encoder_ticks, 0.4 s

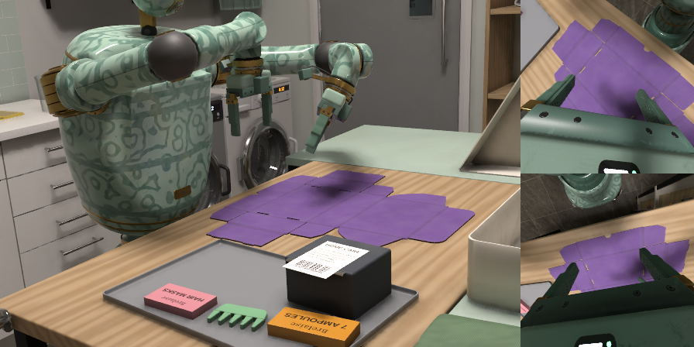R joints 114 3 -84 107 -112 113 -112, 344 53 168, 0 0 -100, 0 100 0, 110. L joints 100 37 -86 93 -88 92 -126, 488 80 130, -24 -51 -83, -52 79 -33, 110. Torso joints 266. Base. Camera 1247 -1114 459, -58 77 -26, 80 59 -6
3342,2088,1091,3270,769,3332,773,110,3186,2470,1072,3108,1049,3091,619,110,266,0,0,2048

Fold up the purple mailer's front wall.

3342,2088,1092,3271,769,3332,773,110,3297,2470,938,3126,894,3188,388,110,265,0,0,2048
